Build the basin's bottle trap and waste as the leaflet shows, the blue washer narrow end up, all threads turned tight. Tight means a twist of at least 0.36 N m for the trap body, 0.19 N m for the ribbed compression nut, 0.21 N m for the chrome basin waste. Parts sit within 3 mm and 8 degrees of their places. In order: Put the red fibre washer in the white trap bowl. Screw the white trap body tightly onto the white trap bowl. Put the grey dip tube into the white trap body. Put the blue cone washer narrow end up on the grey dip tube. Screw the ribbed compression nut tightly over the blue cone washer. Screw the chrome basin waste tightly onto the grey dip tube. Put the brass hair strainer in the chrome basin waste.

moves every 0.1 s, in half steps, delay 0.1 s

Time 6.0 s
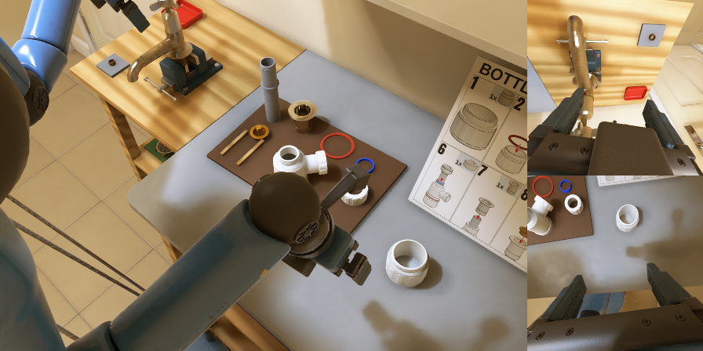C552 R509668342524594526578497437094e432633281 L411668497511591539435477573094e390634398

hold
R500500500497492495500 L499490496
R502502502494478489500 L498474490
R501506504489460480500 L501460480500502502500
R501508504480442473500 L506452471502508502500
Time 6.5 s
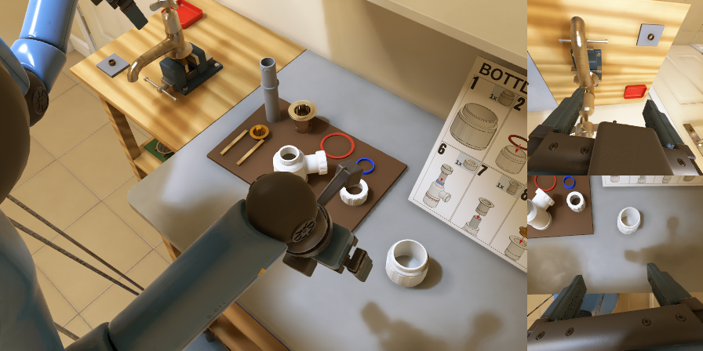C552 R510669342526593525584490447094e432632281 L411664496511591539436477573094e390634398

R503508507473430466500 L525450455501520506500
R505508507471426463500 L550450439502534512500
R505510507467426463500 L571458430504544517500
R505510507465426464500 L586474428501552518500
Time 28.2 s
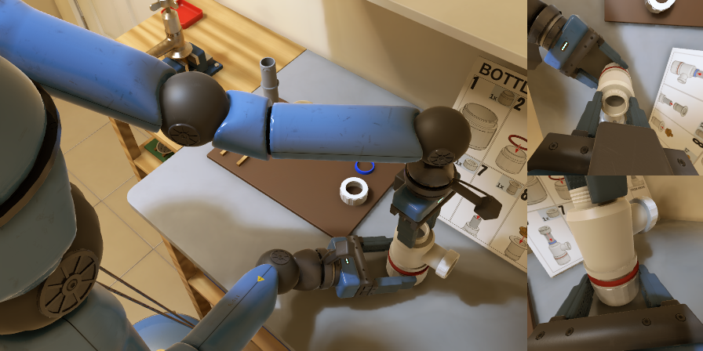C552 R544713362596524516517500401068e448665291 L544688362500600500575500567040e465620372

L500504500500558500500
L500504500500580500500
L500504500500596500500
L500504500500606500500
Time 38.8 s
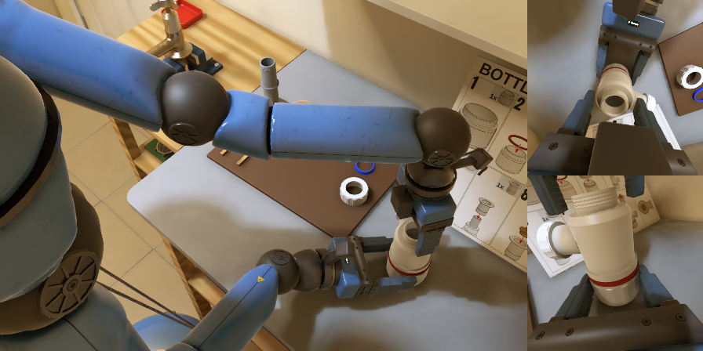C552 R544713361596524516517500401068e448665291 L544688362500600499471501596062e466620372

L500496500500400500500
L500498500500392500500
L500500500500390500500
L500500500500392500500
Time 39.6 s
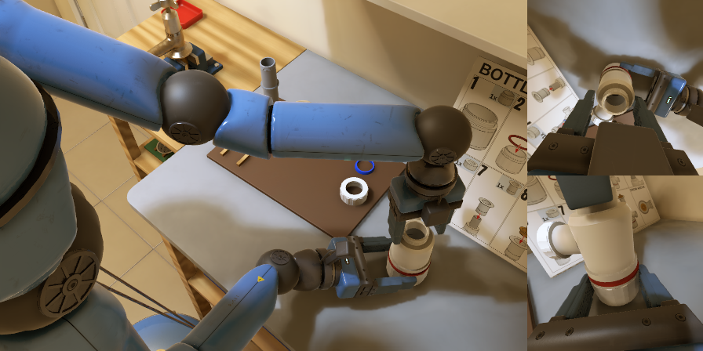C552 R544713361596524516517500401068e448665291 L545688362500600500405500469062e466620372

L498500500500390500500
L500498500500392500500
L500498500498392500500
L500498500498392500500
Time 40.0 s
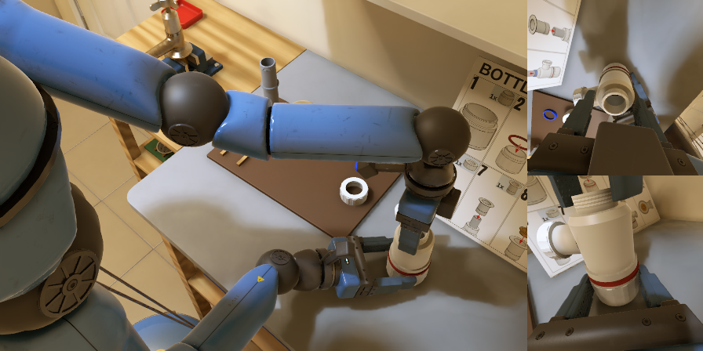C552 R544713361596524516517500401068e448665291 L545688362501600500459500409062e465620372

L498500500500390502500
L500500500500390502500
L500498500500390500500
L500498500500392500500
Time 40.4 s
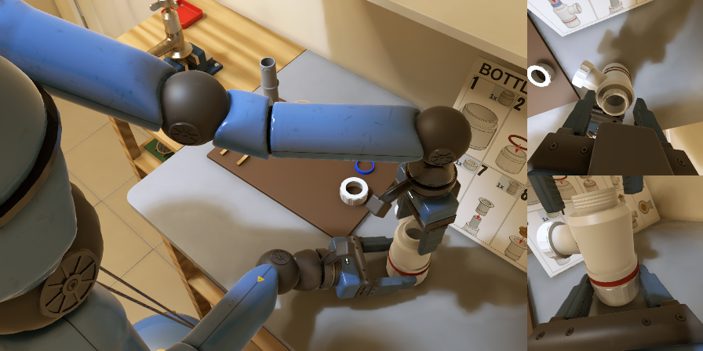C552 R544713361596524516517500401068e448665291 L545688362500600500540500408062e466620372

L498500500498392500500
L500500500498390500500
L500500500500390502500
L500498500500390502500
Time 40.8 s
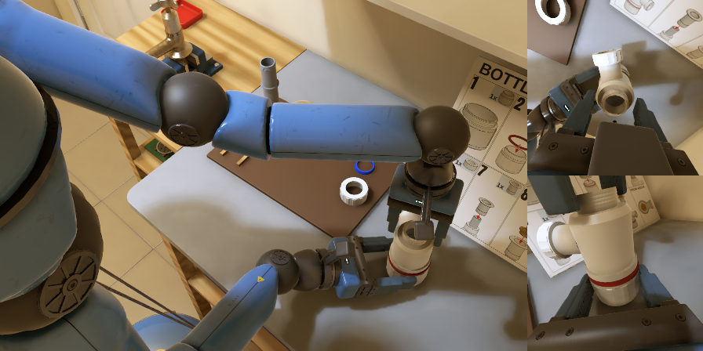C552 R544713361596524516517500401068e448665291 L545688362500600499595499468062e465621372

L498500500500396500500
L498504500500414500500
L500504500500438500466
L500502500500468500500
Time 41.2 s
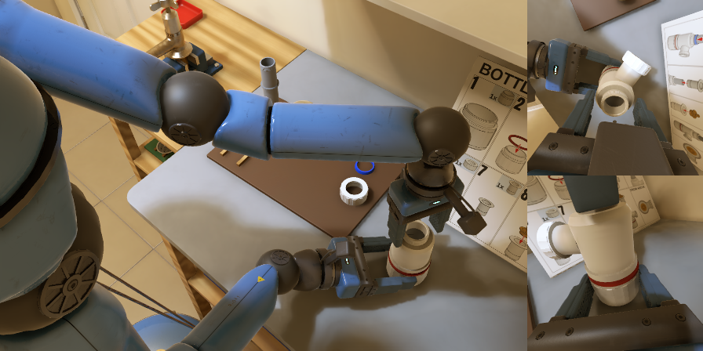C552 R544713361596524516517500401068e448665291 L544688362500600500593500538062e465620372

L500502500500490500500
hold
hold
L498498500
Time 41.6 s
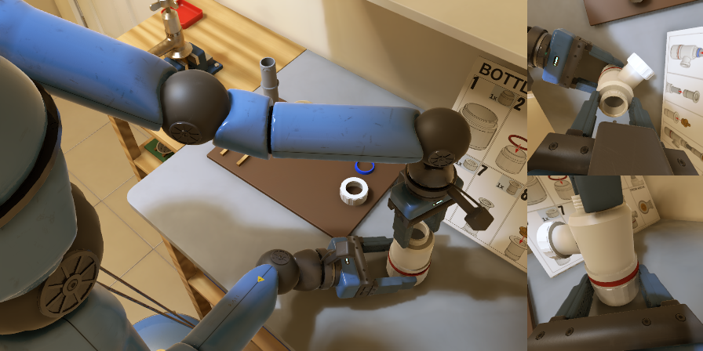C552 R544713361596525516517500401068e448665291 L545689362500600500589500546042e466620372

hold
hold
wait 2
L500498500500528500500
L500498500500558500500
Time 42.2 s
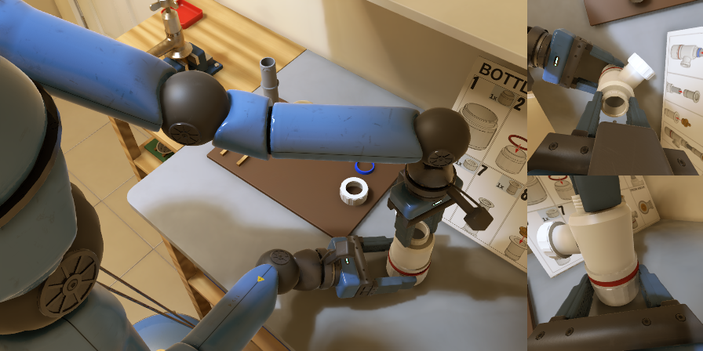C552 R544713361596524516517500401068e448665291 L545689362500600500589500546040e466620372

L500498500500582500500
L500500500500600500500
L500500498500608500500
L500498498500610498500
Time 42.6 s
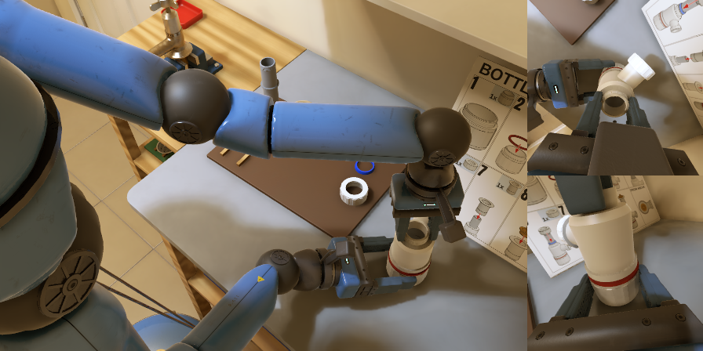C552 R544713361596524516517500401068e448665291 L545689362500600499599500489040e466619372

L500498498500608498500
L500500500500608500500
L500500500500610500500
L500498500500610498500
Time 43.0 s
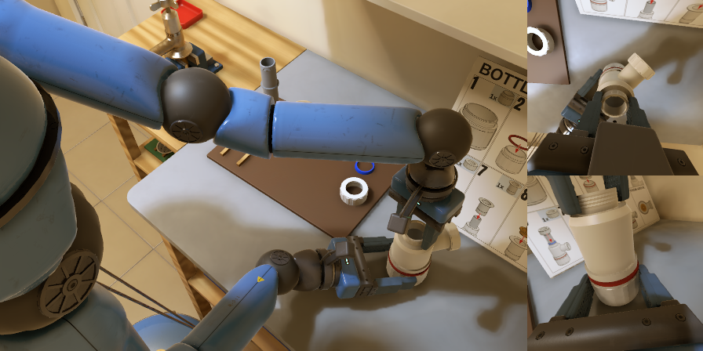C552 R544713361596524516516500401068e448665291 L545689362499600500558500419040e467618372

L498498500500608498500
L498500498500608500500
L498500498500610500500
L498500500500610500500
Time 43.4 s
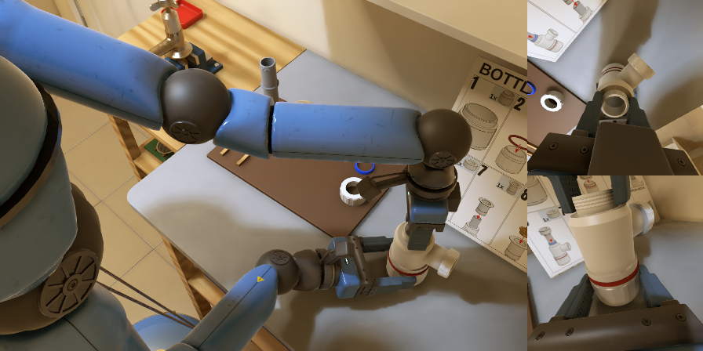C552 R544713361596524516517500401068e448665291 L545689362500600500479500402040e466619372

L498500500498608500500
L498500500500608500500
L498500500500610500500
L498500500500610500500
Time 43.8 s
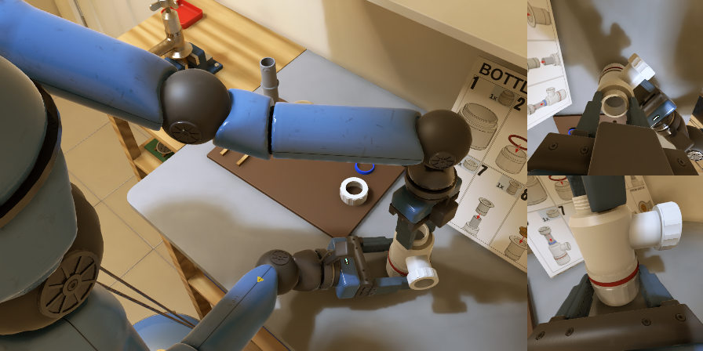C552 R544713361596524516517500401068e448665291 L544689361500600500413500450040e466619372

L498500500500608500500
L500500500500608500500
L500500502498610500500
L500498502498610500500
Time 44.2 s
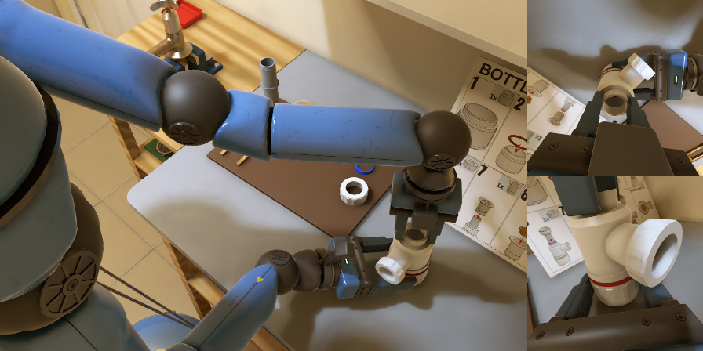C552 R544713361596524516517500401068e448665291 L544689361500600501405500530040e466619372

L500498500500608498500
L500500500500604498500
L500500500500586500500
L500498500500562500522
